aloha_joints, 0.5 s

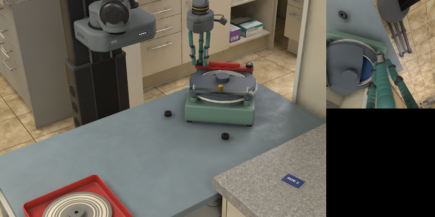R joints 13 -70 24 120 -11 42 122, 380 227 148, 0 0 -100, -97 -25 0, 34. Torso joints 805. Base. Camera 1741 -798 993, -72 45 -53, 55 84 -3
[0.226, -1.227, 0.412, 2.103, -0.188, 0.733, 2.124, 0.27, 0.805, 0.000, 0.000, 0.000]

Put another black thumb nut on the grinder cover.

[0.234, -1.209, 0.326, 2.086, -0.224, 0.853, 1.709, 0.27, 0.805, 0.000, 0.000, 0.000]
